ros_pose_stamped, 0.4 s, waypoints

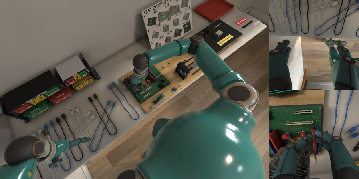R 436 -45 77, 1 9 -100, -1 100 9, 2, tips 0 -10 145, 12 9 147, -12 9 146. L 303 384 218, 0 0 -100, 0 -100 0, 126, tips 0 75 145, 12 -74 147, -12 -74 147. Base. Camera 133 149 795, 38 -21 -90, -58 -81 -5
right_pose: {position: {x: 0.4356, y: -0.0449, z: 0.0773}, orientation: {x: -0.003, y: 0.999, z: 0.047, w: 0.006}}
right_gripper: {position: 0.0018}
right_thumb: {thumb_x: 0.0000, thumb_y: -0.0101, thumb_z: 0.1451}
right_index: {index_x: 0.0115, index_y: 0.0088, index_z: 0.1466}
right_middle: {middle_x: -0.0115, middle_y: 0.0088, middle_z: 0.1465}
left_pose: {position: {x: 0.3033, y: 0.3842, z: 0.2179}, orientation: {x: -1.000, y: 0.000, z: 0.000, w: 0.000}}
left_gripper: {position: 0.1261}
left_thumb: {thumb_x: 0.0000, thumb_y: 0.0751, thumb_z: 0.1454}
left_index: {index_x: 0.0115, index_y: -0.0741, index_z: 0.1465}
left_middle: {middle_x: -0.0115, middle_y: -0.0741, middle_z: 0.1465}
base: {forward: 0.0000, left: 0.0000, turn_left: 0.000}

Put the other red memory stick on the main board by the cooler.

right_pose: {position: {x: 0.4384, y: -0.0451, z: 0.0759}, orientation: {x: -0.002, y: 0.999, z: 0.047, w: 0.008}}
right_gripper: {position: 0.0000}
right_thumb: {thumb_x: 0.0000, thumb_y: 0.0025, thumb_z: 0.1393}
right_index: {index_x: 0.0115, index_y: -0.0010, index_z: 0.1427}
right_middle: {middle_x: -0.0115, middle_y: -0.0008, middle_z: 0.1426}
left_pose: {position: {x: 0.3031, y: 0.3844, z: 0.2178}, orientation: {x: -1.000, y: 0.000, z: 0.000, w: 0.000}}
